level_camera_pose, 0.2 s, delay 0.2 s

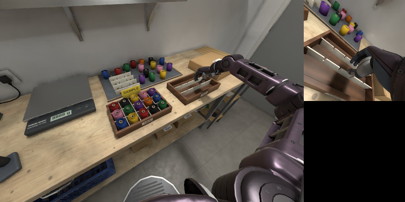R 284 370 515, -1 99 11, -43 -11 90, 16, tips 13 25 104, 20 53 105, 5 54 105, -8 34 53, -18 33 48. Base. Camera 461, 0 73 68, 100 0 0
R571593379499599511457489590016t500500500i500500500m500500500r500500500l500500500 B500500500

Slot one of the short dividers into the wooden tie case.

R571584379499599511457489590016t501500499r500500501l500500502
